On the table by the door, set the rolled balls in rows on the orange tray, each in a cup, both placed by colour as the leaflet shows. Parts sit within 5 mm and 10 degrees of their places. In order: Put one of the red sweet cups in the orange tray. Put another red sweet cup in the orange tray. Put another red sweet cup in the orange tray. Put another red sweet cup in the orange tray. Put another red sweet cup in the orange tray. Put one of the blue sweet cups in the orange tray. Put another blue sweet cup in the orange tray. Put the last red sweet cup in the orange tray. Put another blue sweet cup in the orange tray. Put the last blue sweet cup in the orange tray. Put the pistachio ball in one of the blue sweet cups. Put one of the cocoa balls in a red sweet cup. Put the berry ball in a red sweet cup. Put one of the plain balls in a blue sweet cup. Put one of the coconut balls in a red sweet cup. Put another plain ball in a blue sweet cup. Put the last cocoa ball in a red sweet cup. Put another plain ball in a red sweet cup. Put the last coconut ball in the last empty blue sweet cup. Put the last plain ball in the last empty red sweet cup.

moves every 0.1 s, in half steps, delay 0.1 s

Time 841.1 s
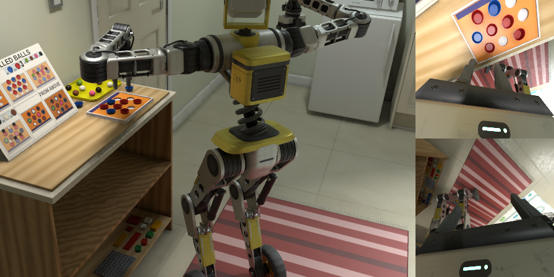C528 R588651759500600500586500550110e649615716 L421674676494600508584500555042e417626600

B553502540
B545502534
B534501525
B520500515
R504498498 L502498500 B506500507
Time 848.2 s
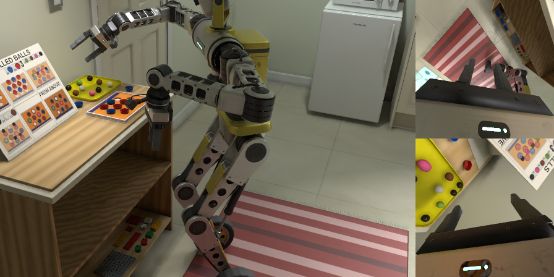C528 R372662724425562476464431437110e466628788 L465674565491600497470500595042e537625540

R526554513451558441500e483496494
R525542509456556447500e483498492
R527534505460554452500e487496495
R527530503467550455500e489496495
R526522499471546459500e489496495
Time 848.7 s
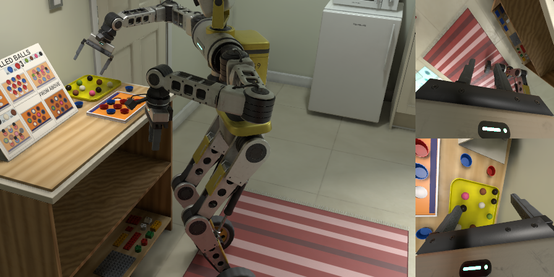C528 R379674727452585477413451500110e462627786 L465674565491600497470500595042e537626540

R524518497476542463500e489496495
R522512498480538466500e491494495 Le500500500
R522508498482534470500e494496497
R518506496485528474500e494498499
R516504496487522477500e494496497
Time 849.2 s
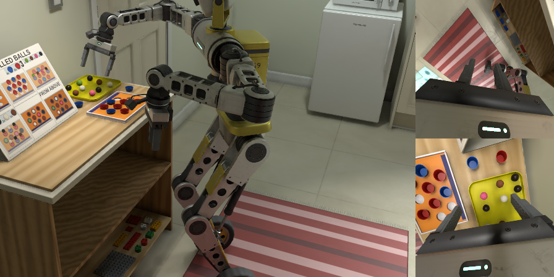C528 R386678727472592472410485542110e459626785 L465674565491600497470500595042e537626540

R512502497492518483500e496496496 Le500498500
R508502499495514489500e498498498
R506502499497508492500
R504500500500504496500
hold
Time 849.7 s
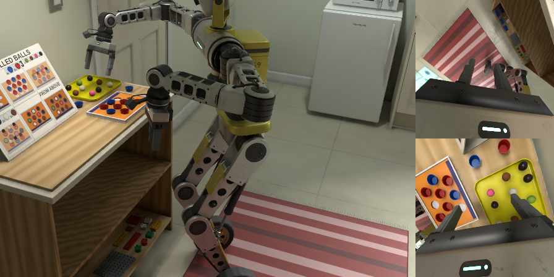C528 R388679726481593470416500554110e458625784 L465674565491600497470500595042e537625540

hold
hold
R485500492500500500484
R466500482500500500469
R444502472
R429500464500500500484e438494451 Le500502500
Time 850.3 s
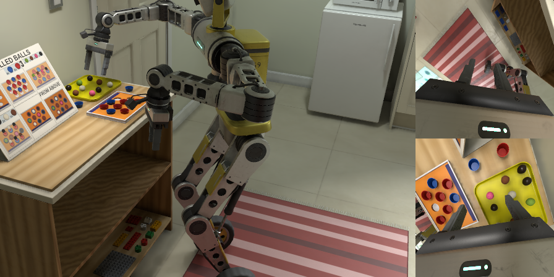C528 R385679724481593470416500554079e455626782 L465674565491600497470500595042e537625540

R421500457e435494439
R416500455500500502484e432500429
R416510455e437506423
R419522457e442510416
R429544462e450522417
